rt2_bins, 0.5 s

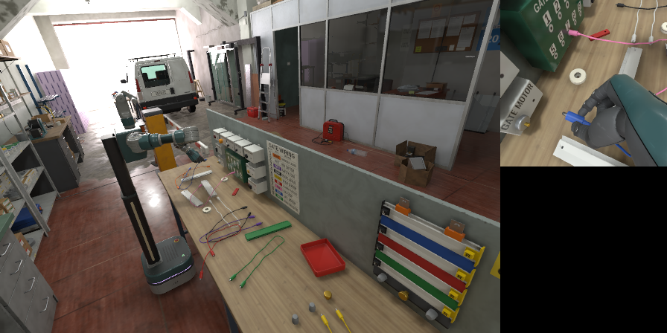R 482 -72 1017, 61 23 -76, 6 -97 -24, 2, tips 17 36 124, 16 60 125, 7 45 63, -10 43 56, -22 42 51. Base. Camera -1 -1808 1763, 41 80 -44, 86 -50 -11

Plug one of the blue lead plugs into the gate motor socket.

0 158 115 84 121 134 121 254 128 135 125 130 121 125 128 128 128 128 128 128 128 128 128 128 128 128
